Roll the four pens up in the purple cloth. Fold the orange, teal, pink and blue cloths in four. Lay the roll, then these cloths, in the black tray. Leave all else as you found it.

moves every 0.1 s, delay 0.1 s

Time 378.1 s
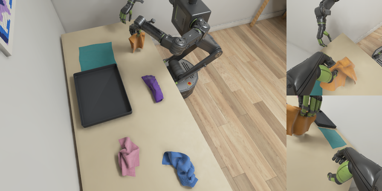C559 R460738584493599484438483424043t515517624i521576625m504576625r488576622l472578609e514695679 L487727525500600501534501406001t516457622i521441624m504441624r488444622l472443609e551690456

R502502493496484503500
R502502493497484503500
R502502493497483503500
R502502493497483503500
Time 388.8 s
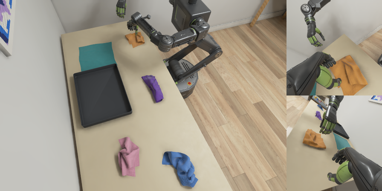C559 R451737606497598483482483403043t515517624i521576625m504576625r488576622l472578609e516700680 L480740554500600500534500406049t515485624i521421625m504421626r487420622l473418609e535701474

L500505482496500502500t500494500i500503500m500502500e505495493
L500506478495501502500t500495500i500505500m500505500r500505500l500503500e506494492
L500507476494501503500t500499500i500502500m500502500l500503500e506500491
L500508476494500503500t500495499i500503499m500503499r500504500l500505500e506502491
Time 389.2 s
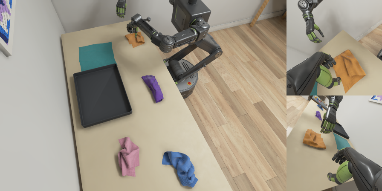C559 R451737606497598483482483403043t515517624i521576625m504576625r488576622l472578609e516700680 L479742545497600493533494406041t515481625i521425625m504425626r487425622l473422609e538700469

L500509476494500503500t500496500i500504500m500504500l500504500e507499491
L500511477494500503500t500495500i500503500m500502500r500503500l500504500
L500513480495500502500i500503500m500504500
L500514484497500501500t500496500m500502500
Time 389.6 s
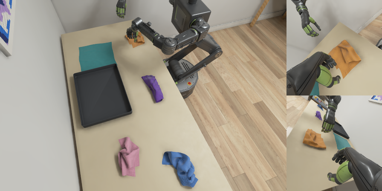C559 R451738606498598483482483403043t515517624i521576625m504576625r488576622l472578609e516700680 L478746536493599485534488407034t515477624i521428625m504428625r487429622l473427609e540700466

L501515488498500501500t501489497i500506499m500504499
L501512493t500497499i500501500m500501500
L501511496t500503500i500501500
L501511498i500499501
